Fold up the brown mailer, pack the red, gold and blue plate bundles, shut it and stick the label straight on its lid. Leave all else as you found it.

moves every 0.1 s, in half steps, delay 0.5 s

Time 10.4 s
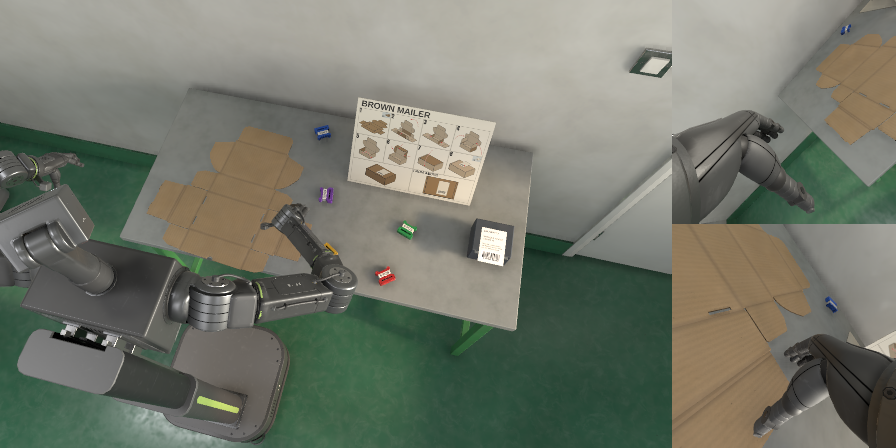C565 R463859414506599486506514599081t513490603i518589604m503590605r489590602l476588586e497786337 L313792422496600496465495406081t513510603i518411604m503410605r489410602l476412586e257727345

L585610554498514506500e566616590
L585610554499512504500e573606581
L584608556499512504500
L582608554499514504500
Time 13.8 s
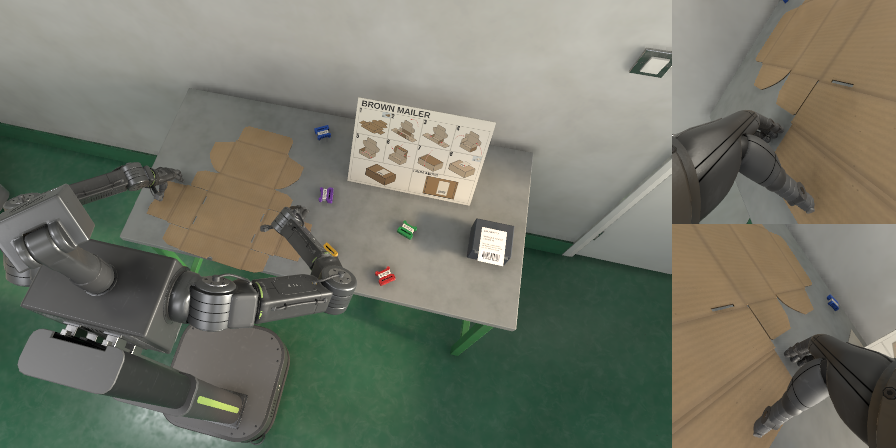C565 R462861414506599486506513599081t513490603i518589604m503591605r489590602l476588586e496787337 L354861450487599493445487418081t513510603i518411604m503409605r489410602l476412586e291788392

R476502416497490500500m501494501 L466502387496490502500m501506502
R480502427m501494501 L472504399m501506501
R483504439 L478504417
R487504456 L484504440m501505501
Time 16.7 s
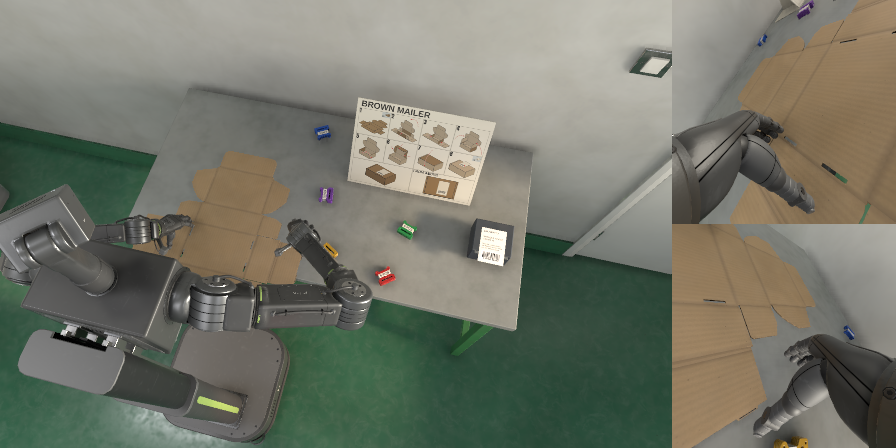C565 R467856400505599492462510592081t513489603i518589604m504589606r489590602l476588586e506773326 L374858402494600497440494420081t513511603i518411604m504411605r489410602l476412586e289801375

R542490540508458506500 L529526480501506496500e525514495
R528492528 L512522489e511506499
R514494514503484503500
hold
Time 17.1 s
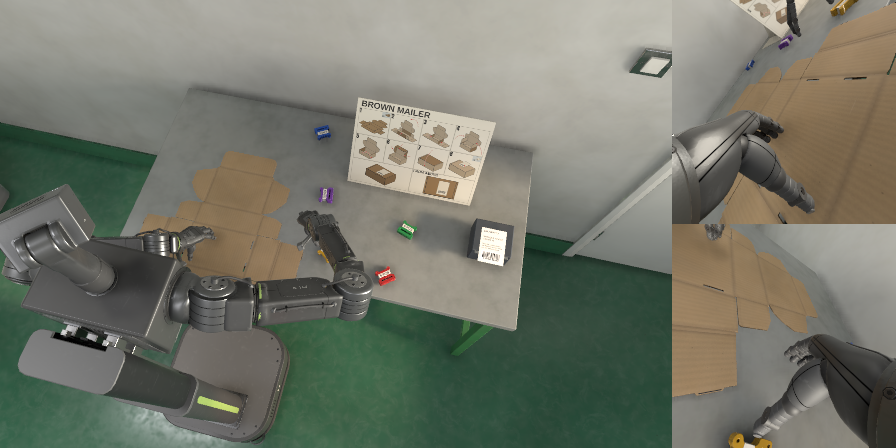C565 R476855407503600496441506581081t513489603i518589604m504589606r489590602l476588586e505771331 L391859392499600500433500426081t513511603i518411604m504411605r489410602l476412586e301809373

hold
R498498499 L498502499
hold
Lm500500501
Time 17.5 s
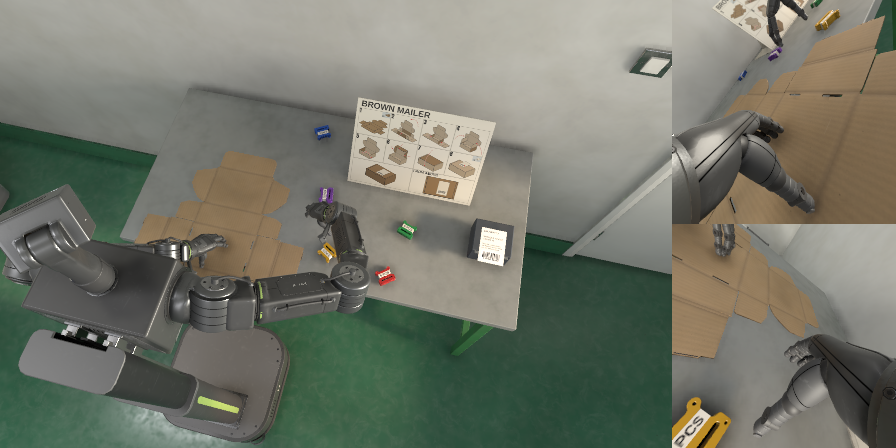C565 R483854413501600499426501568081t513489603i518589604m504589606r489590602l476588586e503774335 L397862389502600501431502428081t513511603i518411604m504411605r489410602l476412586e304811372

hold
hold
R496498499
Lm501499500
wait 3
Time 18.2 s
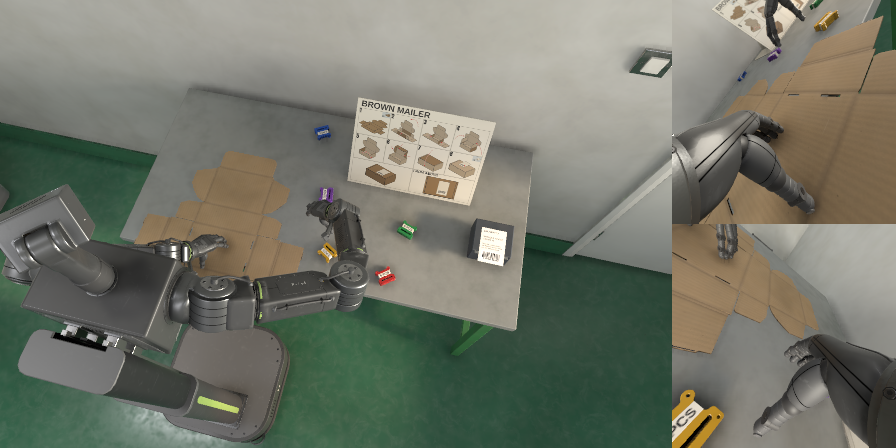C565 R483854414500600499425501566081t513489603i518589604m504589606r489590602l476588586e503774336 L397862389502600501431502428081t512511603i518411604m503411605r489410602l476412586e304811372

Ri500501500
Rt517510502i501507497m500504499r500501500
Rt542535496i502516492m500514497r499507497l499502499 Lm501498500
Rt550561481i504526483m500526491r498513494l496505497
Rt531576465i504524481m500532484r497525485l493510492
Rt499568461i503515486r497520488l492511490
Rt483544474i501507493m500513490r498517487l494511489
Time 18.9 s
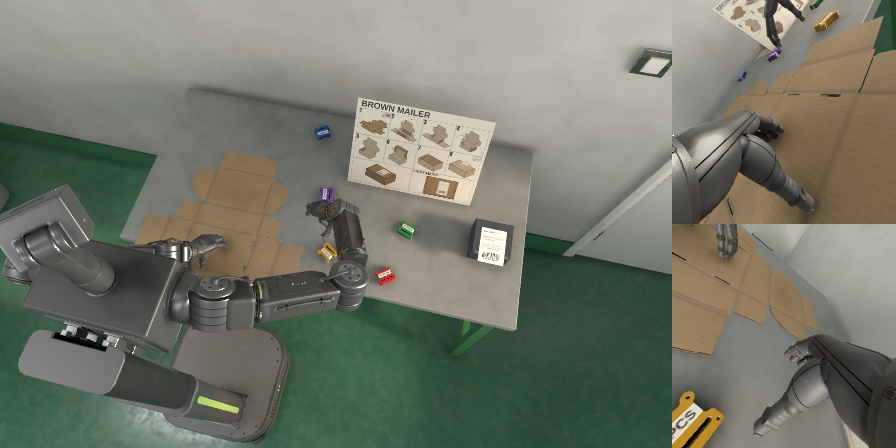C565 R482854414500600499425501566081t513489603i518589604m504589606r489590602l476588586e503774336 L397862389502600501431502428081t513511603i518411604m503411605r489410602l476412586e304811372

Rt483520489i501503496m500506494r498509492
Rt491507497
R497500503503498503500t495503499i500502498 L497502497503500500500
R491506514510496510500i500502497r500501498 L495502496515500497500
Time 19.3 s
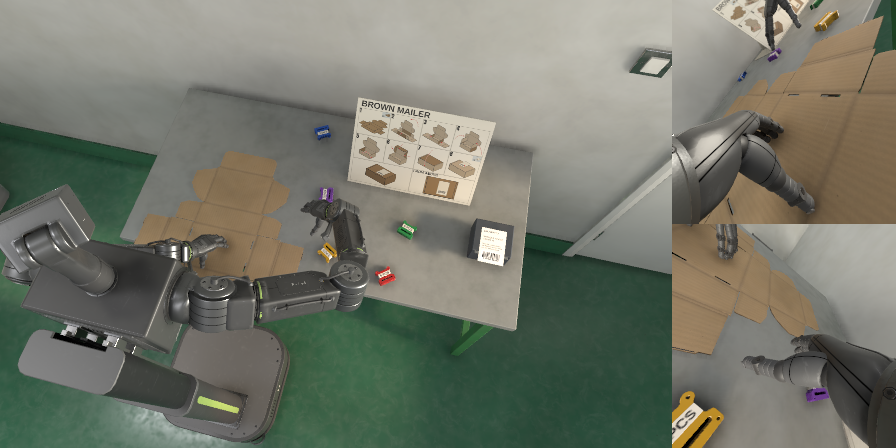C565 R482854414500600499425501566059t566543589i521613590m504614598r488604596l473592583e503774336 L397862389502600501431502428081t513511603i518411604m503410605r489410602l476412586e304811372

R487512525515494520500i500502497r500501498l499500499 L495500493529500493500
R481518533518492525500r500501499 L495500491539500490500t501499500m500501500
R480520538521492528500i500501499r501500500l500500499 L495500488543500489500
R477520541524490527500i500502498r500499501l500500499 L495500488546500488500
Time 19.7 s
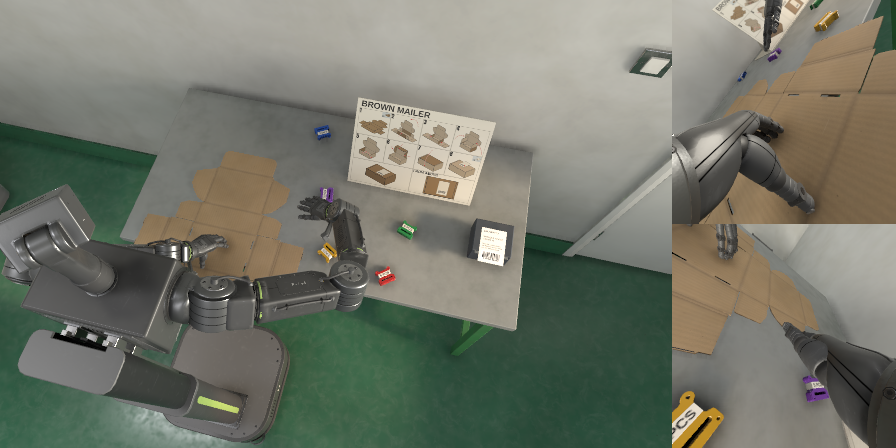C565 R482854414500600500425501566025t549586563i522619584m504628586r485622582l467603572e503774336 L397862389502600501431502428081t513511603i518411604m503410605r489410602l476412586e304811372

R479520542526492529500i500502497l500500499 L495500488547500487500
R479522542526492529500 L495500488547500487500t500498501e495510459
R480520538524492527500i500502498l500500499 L495502488544500487500e497508466
R484514526518494520500i500501499l500503497 L496500489532500490500
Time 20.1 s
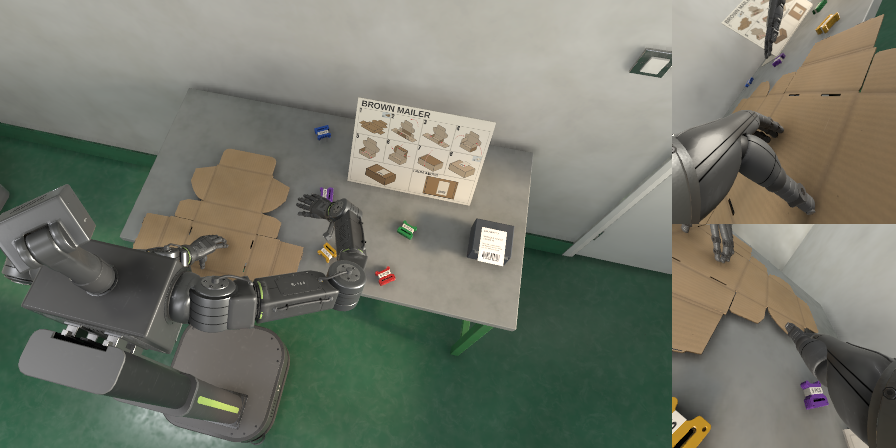C565 R480856418490599506423488563024t547587562i522619584m504629586r485623580l466602573e499781338 L397862389505599516431515429081t513511603i518411604m504409605r489410602l476412586e303813366

Ri500502498
Ri500502498l499503496 Lt500498500
hold
L500500500503500500500
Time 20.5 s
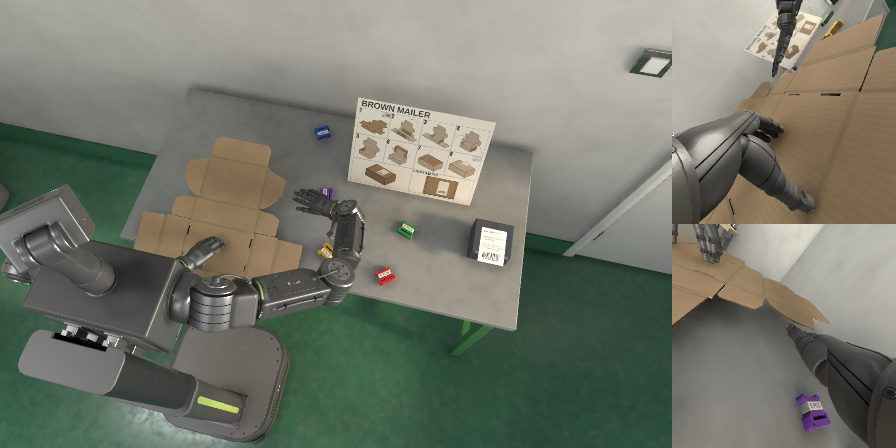C565 R477859425474595518424468557024t547587562i522619583m504629586r485622582l467600575e491790345 L397862388511591539433536435081t513511603i518411604m504410605r489410602l476412586e302814359

Rl500500499 L499500502
Rl501500500
Rl500500499
Rl499503497 Lt501497501
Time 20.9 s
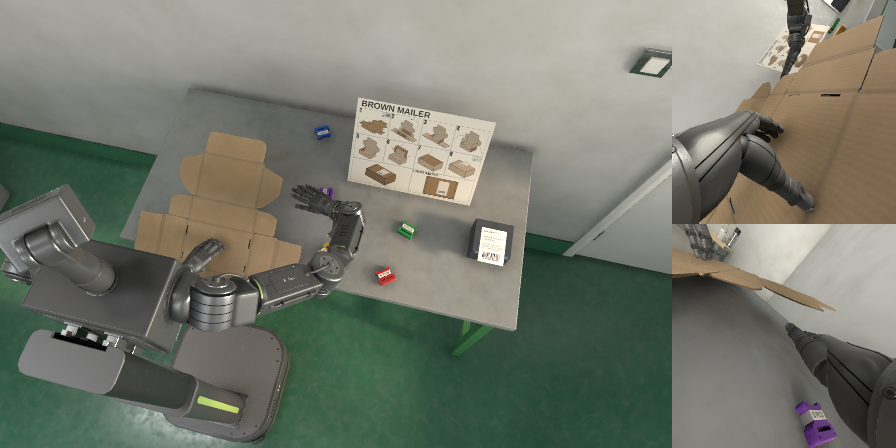C565 R475860428467591523425460553025t547587562i522621581m504629586r485622582l467602573e488792348 L397862387514586548434544439081t512510603i518411604m504410605r489410602l476412586e301815358

Rl499503496
Lt500496501
R485500506
R454502524502500501500e487502515 Lt500495501
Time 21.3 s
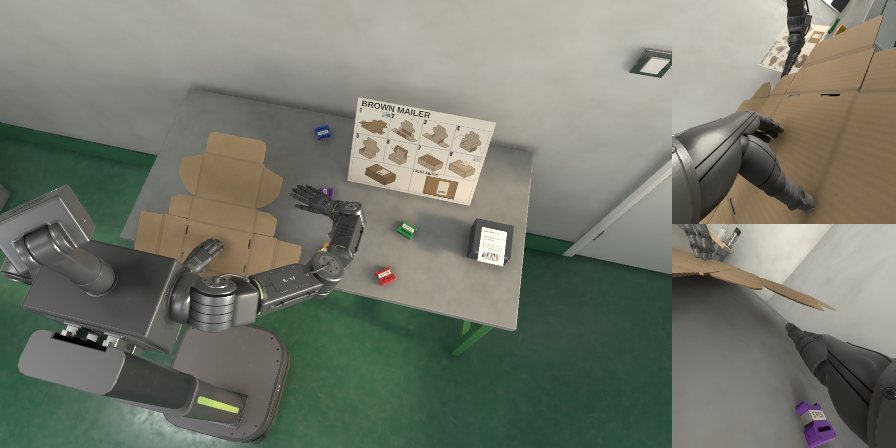C565 R475860428467591523425460553025t547587562i522621581m504629586r485622582l467601575e488792348 L397862387514586549434545440081t513510603i518411604m504410605r489410602l476412586e302815358

R422504542503500503500 Lt500496500
R400504552503500503500
R390506555503500503500
R388506558502500504500 Lt500498501
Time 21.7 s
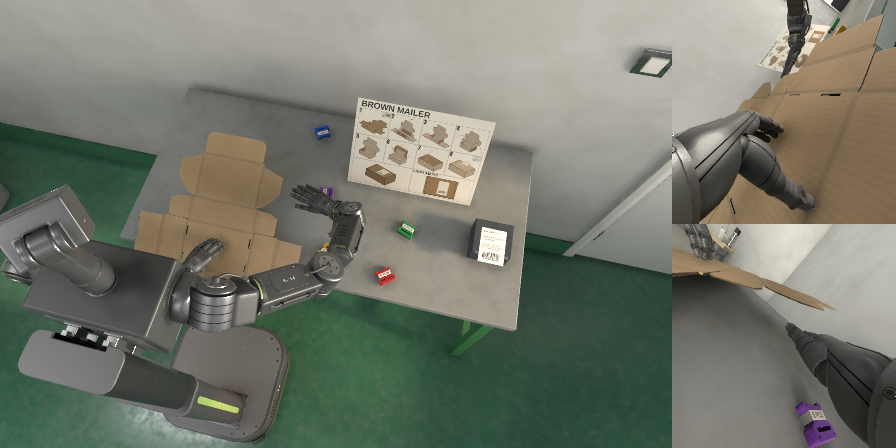C565 R475860428467592523425460553025t547587562i522621581m504629586r485622582l467602574e488792348 L397862387513586549434545440081t513510603i518411604m504410605r489410602l476412586e302815358

R390504555503500505500
R400502552
R416494542503500503500e461504535
R442482527e486496517
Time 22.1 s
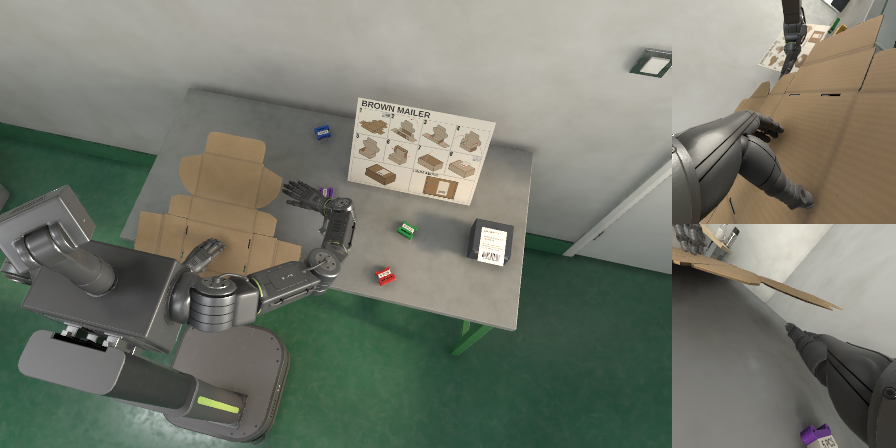C565 R463861434466591524426458552025t547587562i522621581m504629586r485622582l467601574e483794353 L397862388513586549434545440081t513507603i518411604m504410605r489410602l476412586e302815358

R463472511e510490500 L500500500497500500500t500499500
R480466496 L500500503485500503500
R486466489500496500500 L502500507472500506500
R489468485 L501500508464500509500
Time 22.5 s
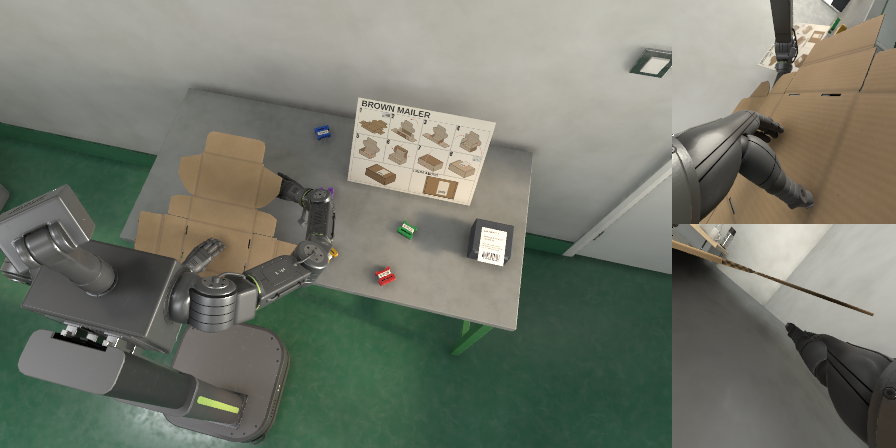C565 R447862443464590525427456552025t547587562i522621581m504629586r485622582l467601574e474796360 L397862388513586549434545440081t513507604i518411604m504410605r489410602l476412586e302815358

R489468485498494499500 L501500508461502510500t500499500
R488468483 L502502510460502511500m500501500
R488468483500494497500 L502504507460500511500
R488466483500494497500 L502506507460500514500t500503500m500501501
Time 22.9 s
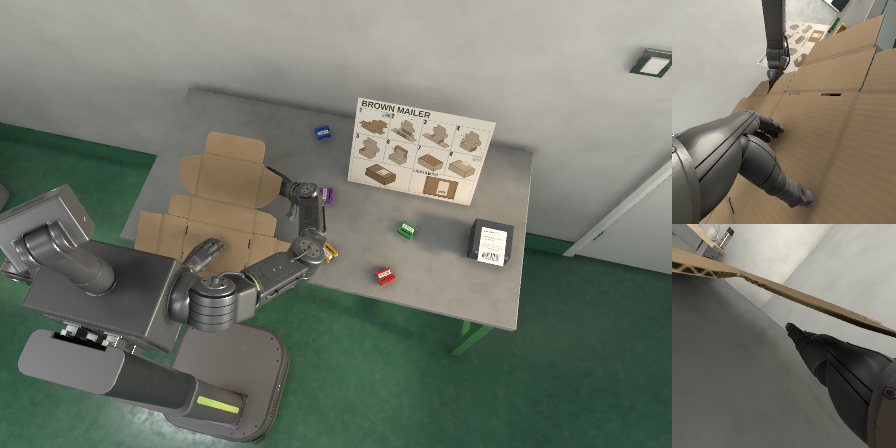C565 R441858445464590526427456552025t547587562i522621581m504629586r485622582l467601574e477795359 L397862388513588545434542438081t513507603i518411604m504410605r489410602l476412586e302815359

R490466484 L502508507459500515500t500504500e519490546
R490468484497494497500 L502512507458500517500e522490549
R488464474497492495500 L502510507462500515500
R478454454495486491500 Lt500501500m501502502
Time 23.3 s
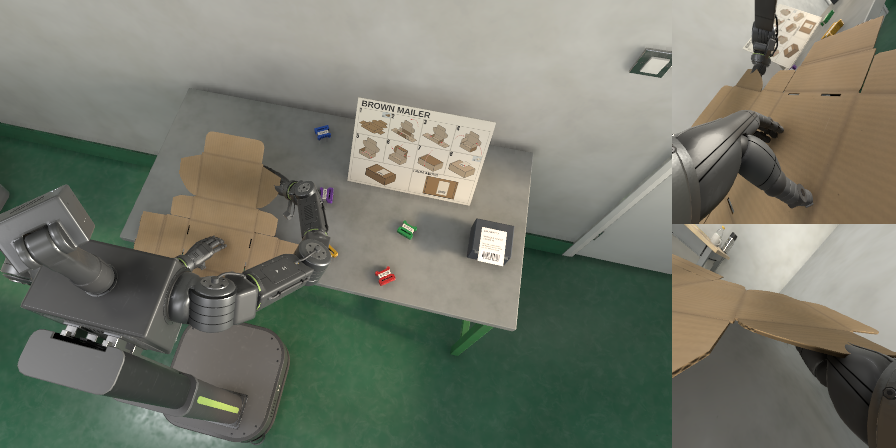C565 R439854443463590524425456550025t547587562i522621581m504629586r485622582l467601574e480793357 L397862388509595529432527432081t513506603i518411604m503410605r489410602l476412586e302814362

R472450427493480486500t499500500
R466450410491476482500e556440476 L497510497
R465460401490474481500e551438479
R465472401488472480500
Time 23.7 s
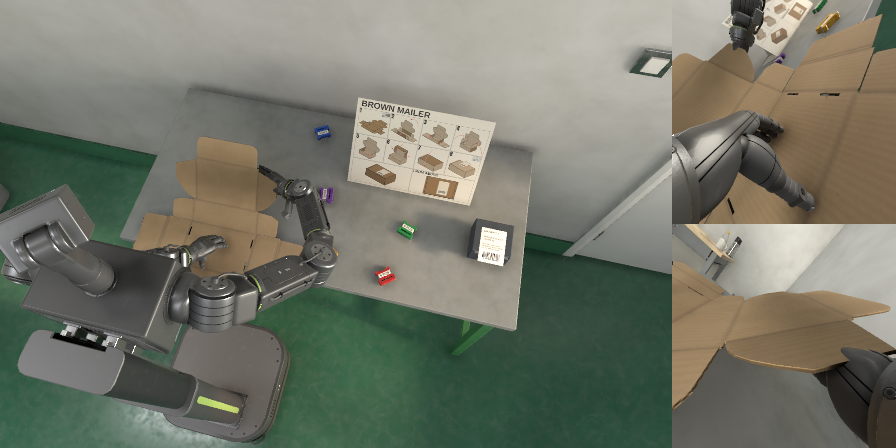C565 R438849441464590523423457548025t547587562i522621581m504629586r485622582l467601574e484791355 L397862389503600508431508428081t513510603i518411604m503409604r489410602l476412586e304812369

R466486402489474478500t500500501 Lm502502502
R468496407491476477500
R471502419491480480500
R482502446t504499500
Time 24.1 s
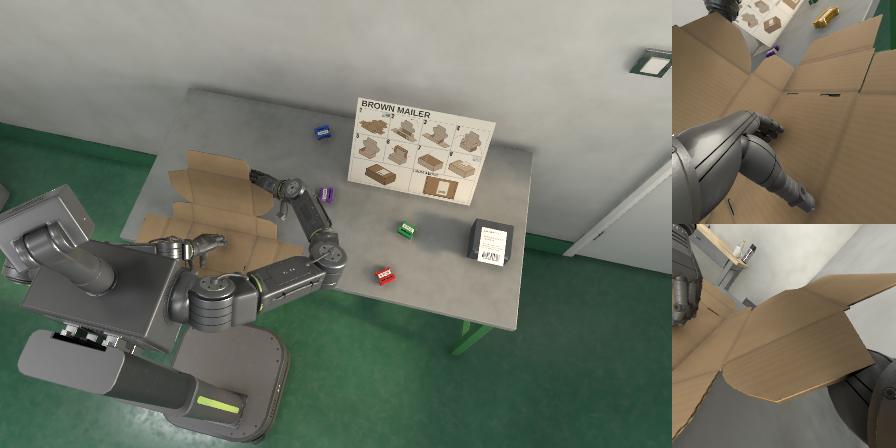C565 R433841429469594516415465541025t545588562i522621581m504629586r485622582l467601574e494781351 L397862390500600499431499428081t513511603i518411604m503410605r489410602l476412586e305812372

R500500484t503499500
R530496533500506500500t503499499
R557494570502514504500t504499499
R580500589502522504500e490506515
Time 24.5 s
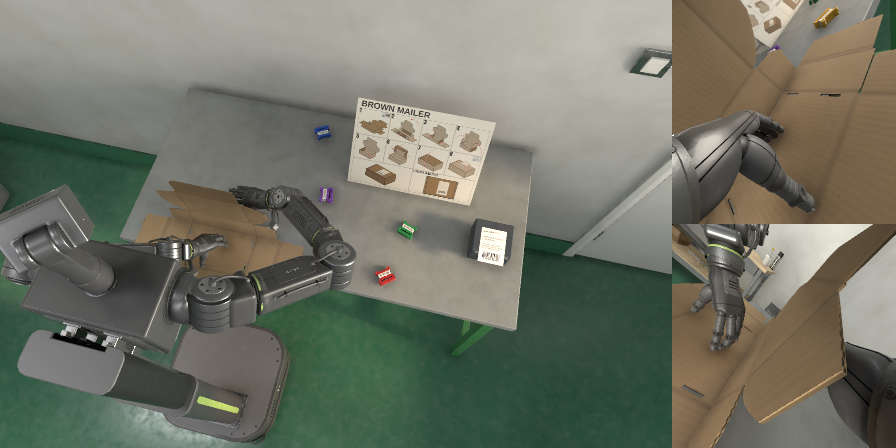C565 R428839414479598507407478530024t543588563i522621581m504629586r485622582l467601574e498775349 L397862390500600499431499428081t513511603i518411604m503410605r489410602l476412586e305812372

R592508593502524504500t504498500e486508520
R601520585503524503500t503499500e484514520
R609526569502522501500e486516514 Lm502502501
R618526540500518497500e494510501
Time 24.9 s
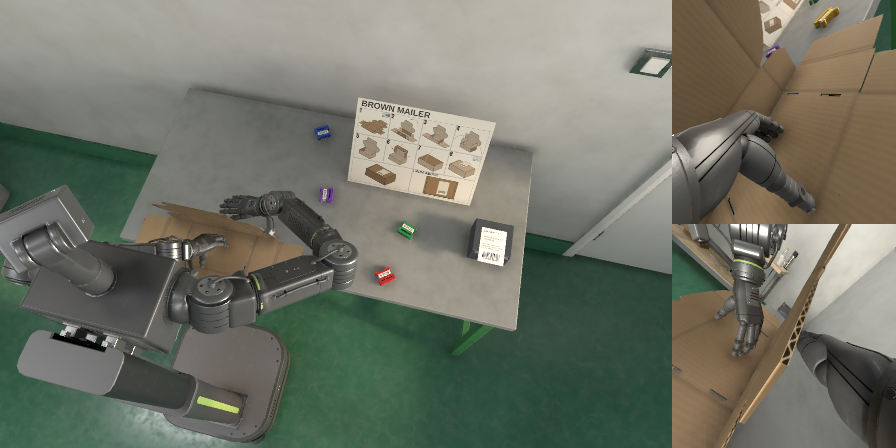C565 R429839413483598505406482529024t544588563i522621581m504629586r485622582l467602574e498774349 L397862390500600499431499428081t513511603i518411604m503410605r489410602l476412586e305812372

R626522513499516494500e507502485
R632518487498514493500l500500499e516498471
R632512471498512493500e521494465
R631510463496510492500t499500500e521490465
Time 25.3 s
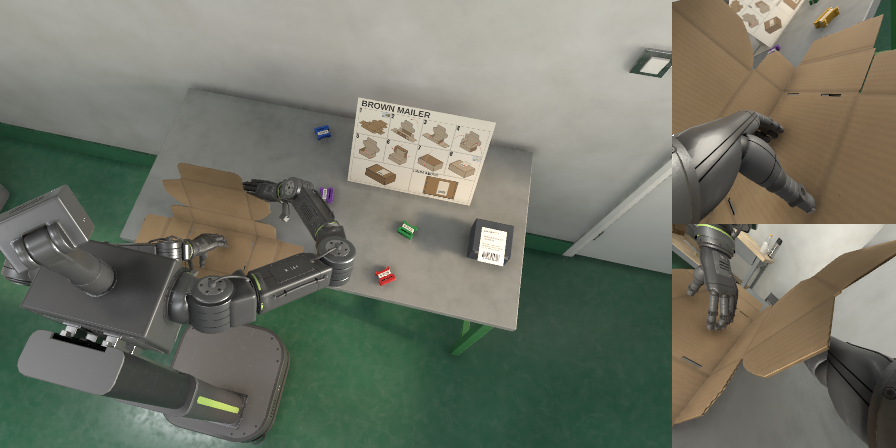C565 R441840425481598507410480538025t547587562i522621581m504629586r485622582l467602574e497775352 L397862390500600499431499427081t513511603i518411604m503410605r489410602l476412586e305812372

R613504451495510491500t498501500l500500499e526482459 L497508497
R571494429493510486500l499503497e538466438 L496496499
R525484407490512484500e546450419 L493486502m502503502
R495476390488512483500 L491474505m501503502
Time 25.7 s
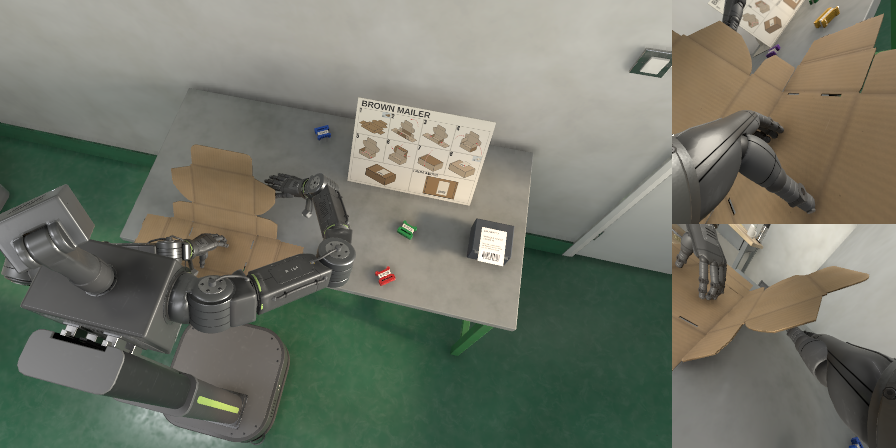C565 R463845429484598508414482548026t549587562i522621581m504629586r485622582l467601574e498776349 L397862390500600499431499427081t513511603i518411604m503410605r489410602l476412586e305812372

R480472383487512484500 L488464505m500502501
R474470380487512484500l500500499 L488460505m499499499
R474474393489510485500 L489466504499500502500m499498498
R482482428 L492478504
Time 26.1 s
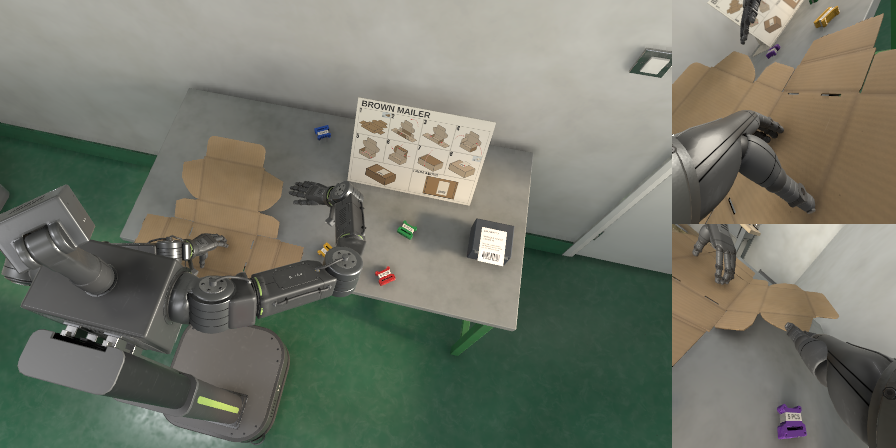C565 R479845423489599506416487552025t548587562i522621581m504629586r485622582l467600575e501774343 L397862390499600498431498427081t513511603i518411604m504410605r489410602l476412586e305812372

R488490461495504496500l501500500 Lm499499499
Rl500502497 Lm499499500
hold
hold
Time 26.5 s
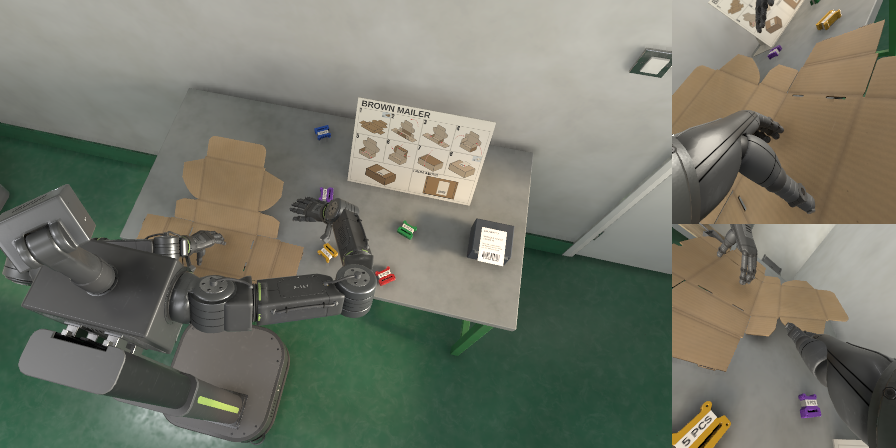C565 R478841403500600500419500559025t547587562i522621581m504629586r485622582l466602573e509762325 L396856391498600497431497428081t513511603i518411604m504412606r489410602l476412586e304810374

hold
hold
hold
hold
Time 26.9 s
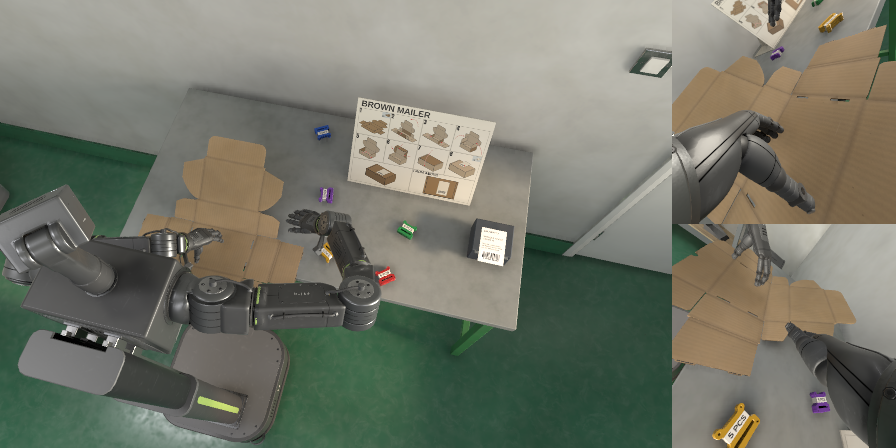C565 R477840396503600497421504561025t547587562i522621581m504629586r485622582l467601575e510760321 L395854391497600497431496428081t513511603i518411604m503411605r489410602l476412586e304809375

hold
B497500500
B486500500
B471500500
B459500500
B457501499
L497498495 B466501499
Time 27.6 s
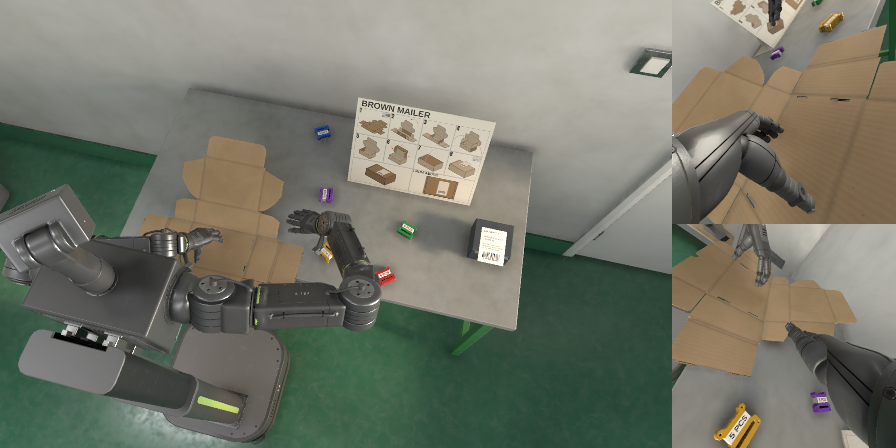C565 R477840396503600497421504561025t547587562i522621581m504629586r485622582l467601574e510760321 L395855391497600496431496428081t513511603i518411604m503410605r489410602l476412586e304809375

B483500500
hold
hold
hold
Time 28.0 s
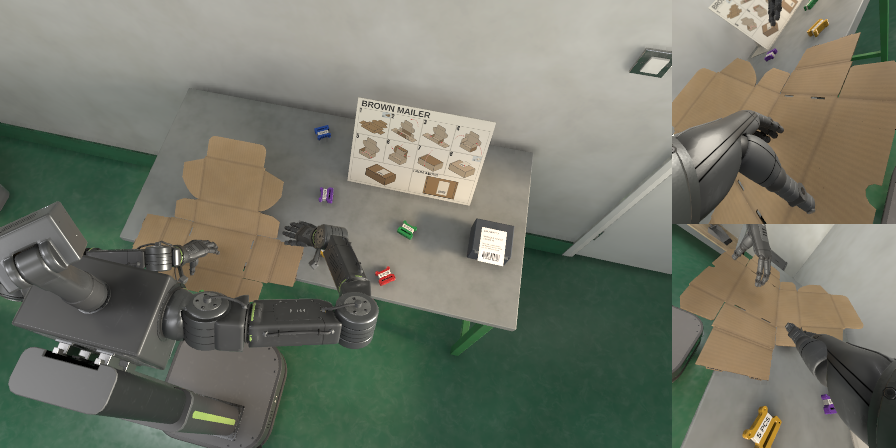C565 R473839380503600498421504561025t547587562i522621581m504629586r485622582l467601574e506760306 L391854375497600497431496428081t513511603i518411604m503410605r489410602l476412586e300810359

hold
hold
hold
hold
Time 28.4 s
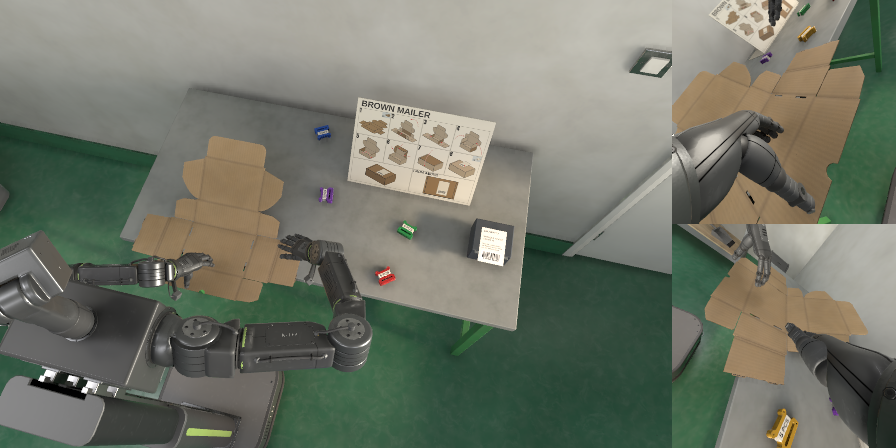C565 R472840377503600497421504561025t547587562i522621581m504629586r485622582l467601574e505760302 L390855373497600496431496428081t513511603i518411604m503410605r489410602l476412586e299809356

hold
hold
hold
hold
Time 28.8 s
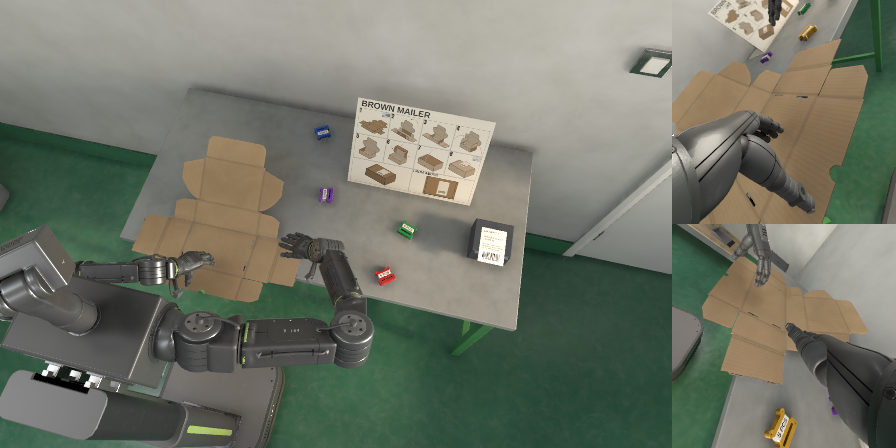C565 R472839376503600497421504561025t547587562i522621581m504629586r485622582l467601574e505760302 L390854371497600497431496428081t513511603i518411604m503410605r489410602l476412586e299809356

R463510472499506494500 L499500517501514498500
R431524449500512490500 L500504538501528498500
R402532427500516487500 L500504554501538496500
R390534420502516488500 L500504560501544496500
